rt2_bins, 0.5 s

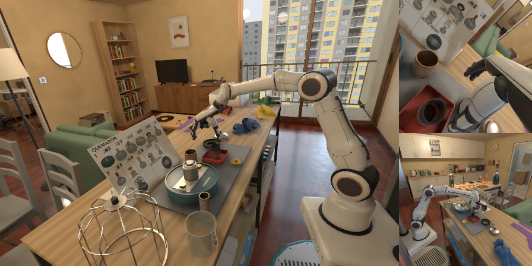R 642 -365 941, -2 -4 -100, 99 -15 -1, 128, tips 21 -8 177, 34 141 178, 9 141 178, -14 57 94, -30 55 85. Camera 455 656 1426, 20 -89 -40, -98 -18 -8

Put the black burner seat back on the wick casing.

0 120 65 94 135 128 145 17 128 128 128 128 128 128 128 128 128 128 128 128 128 128 128
